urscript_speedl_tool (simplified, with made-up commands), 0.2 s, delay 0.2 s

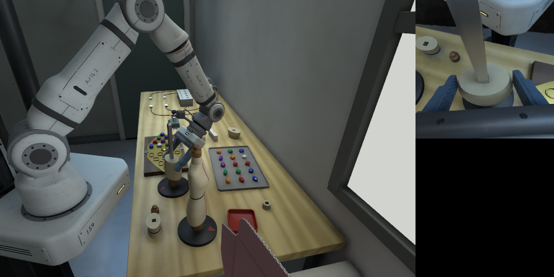R -117 450 680, -60 69 -40, -55 0 83, 79. Base. Camera 562, 1 47 88, 100 -1 0

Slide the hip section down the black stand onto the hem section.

speedl(in_tool([0.000, 0.000, 0.000, 0.00, 0.00, 0.00]), a=5)
rq_move(11)
set_base([0.000, 0.000, 0.00])
